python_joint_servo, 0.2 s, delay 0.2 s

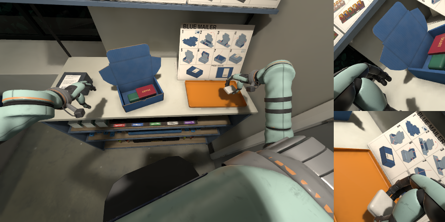R joints 0 42 40 117 91 -111 28, 375 -506 105, 0 -1 -100, 100 0 0, 39, tips 12 13 104, 17 64 105, 3 64 105. L joints 55 62 -47 127 57 -76 76, 506 137 147, 24 -9 -97, -89 37 -25, 66, tips 13 0 104, 18 -78 105, 4 -79 105. Torso joints 223. Base. Camera 138 -29 530, 45 -23 -86, -37 -93 6
right.servo_j([-0.002, 0.737, 0.702, 2.035, 1.580, -1.933, 0.496])
right.gripper.move(0.039)
right.move_thumb(0.012, 0.013, 0.104)
right.move_index(0.017, 0.064, 0.105)
right.move_middle(0.003, 0.064, 0.105)
left.servo_j([0.960, 1.085, -0.821, 2.216, 1.003, -1.325, 1.329])
left.gripper.move(0.066)
left.move_thumb(0.013, 0.000, 0.104)
left.move_index(0.018, -0.078, 0.105)
left.move_middle(0.004, -0.079, 0.105)
torso.move(0.223)
base.move(0.000, 0.000, 0.000)

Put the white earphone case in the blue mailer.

right.servo_j([0.122, 0.753, 0.413, 2.218, 1.473, -1.991, 0.854])
right.gripper.move(0.024)
right.move_thumb(0.013, 0.034, 0.099)
right.move_index(0.017, 0.049, 0.102)
right.move_middle(0.003, 0.056, 0.103)
left.servo_j([0.959, 1.085, -0.821, 2.216, 1.002, -1.324, 1.329])
left.move_thumb(0.013, 0.000, 0.105)
